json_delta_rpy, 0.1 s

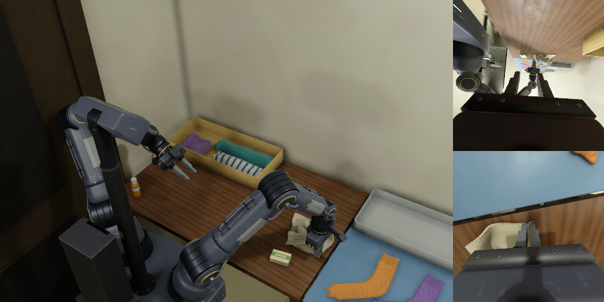R 444 -420 15, 1 -1 -100, -99 12 -1, 5. L 383 104 191, 0 -86 -51, 100 0 0, 35. Base. Camera -607 -828 1376, 62 47 -63, 57 -82 -5

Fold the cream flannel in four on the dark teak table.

{"right": {"position": {"x": 0.4, "y": 0.5, "z": 1.5}}}
